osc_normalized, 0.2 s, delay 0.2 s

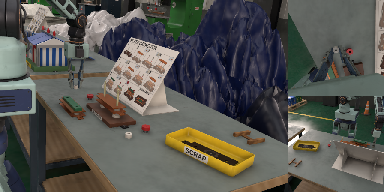R 391 450 68, 1 1 -100, 100 0 1, 23. Base. Camera -69 -895 457, 50 82 -29, 86 -50 9

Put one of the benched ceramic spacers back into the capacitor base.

[0.081, -0.265, 0.113, 0.000, 0.000, 0.000, 1.00, 0.000, 0.000, 0.000]
